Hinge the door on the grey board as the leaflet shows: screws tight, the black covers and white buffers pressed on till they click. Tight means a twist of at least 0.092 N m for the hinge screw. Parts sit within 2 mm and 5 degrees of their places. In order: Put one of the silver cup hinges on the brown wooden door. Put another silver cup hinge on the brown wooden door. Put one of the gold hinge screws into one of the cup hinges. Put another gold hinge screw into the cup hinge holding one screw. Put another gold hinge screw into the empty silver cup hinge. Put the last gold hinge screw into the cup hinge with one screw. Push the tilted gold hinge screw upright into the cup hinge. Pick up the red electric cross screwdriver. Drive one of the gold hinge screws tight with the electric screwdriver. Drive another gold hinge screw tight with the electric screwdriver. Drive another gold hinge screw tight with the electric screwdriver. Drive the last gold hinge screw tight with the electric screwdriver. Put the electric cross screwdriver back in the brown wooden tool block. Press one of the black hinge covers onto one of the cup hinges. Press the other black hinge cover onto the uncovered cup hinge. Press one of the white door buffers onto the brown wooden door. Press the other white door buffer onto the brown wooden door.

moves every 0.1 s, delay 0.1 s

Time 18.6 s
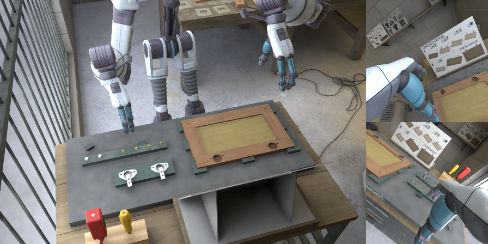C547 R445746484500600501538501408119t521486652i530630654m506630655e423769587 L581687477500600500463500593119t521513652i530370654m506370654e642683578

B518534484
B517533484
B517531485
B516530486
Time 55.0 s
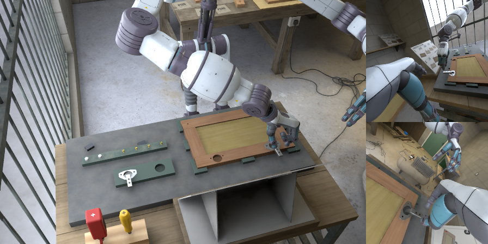C547 R591746448506598483599497516013t521534653i523582655m509555593e464649483 L657727469458590493559533574119t521514652i530370654m506370654e690703599

hold
hold
Rt500498500i500503500m500500501
Rt500488502i500515502m499501514
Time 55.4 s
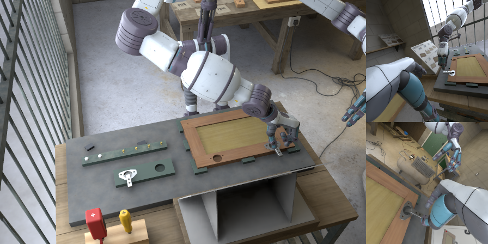C547 R591745447506598483599497516014t521534653i523582655m509555593e464649483 L657726469458590493559533574119t521514652i530370654m506370654e691703599

R500500500t500472502i501527502m498512538
Rt500464500i504538499m496546556
Rt500464497i506531497m498572546
Rt500476496i506520496m499563523
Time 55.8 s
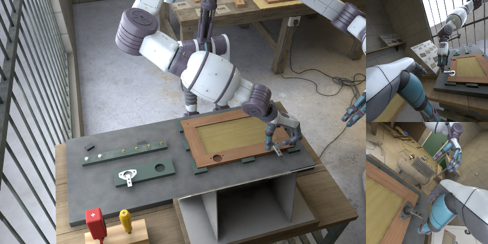C547 R591745447506598483599497516087t521499655i526620656m506593650e464649483 L657726469458590493559533574119t521514652i530370654m506370654e691703599

Ri503510498m500531504
Rm500512500
hold
Rm500504500
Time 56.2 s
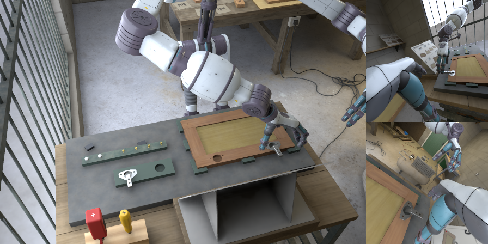C547 R591745447506598483599497516119t521487652i530630653m506629655e464649483 L657726469458590493559533574119t521514652i530370654m506370654e691703599

R500499500t500507501i500495501m500498499
R498493499t500510501i500492501m500494499
R493486498t500513501i500490501m500491500
R479488495501500500500t500512500i500490500m500489500e480496504
